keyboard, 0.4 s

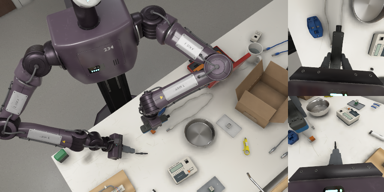R -182 1351 415, 71 71 -2, -2 0 -100, 0. L -76 1284 521, 0 100 0, 47 0 -88, 33. Base. Camera 2151, -8 88 46, 100 9 0

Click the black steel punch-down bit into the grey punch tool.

L> d40 r10 s5 e17 x32
